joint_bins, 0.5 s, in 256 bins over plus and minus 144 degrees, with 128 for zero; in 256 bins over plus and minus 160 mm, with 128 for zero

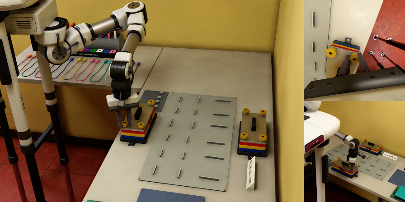R joints -39 102 97 137 87 76 -29, 530 -155 73, 0 0 -100, -92 -38 0, 24. Torso joints 631. Base. Camera 827 -1415 929, -13 85 -51, 99 12 -4

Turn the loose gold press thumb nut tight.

128 126 127 128 129 130 178 1 128 128 128 128
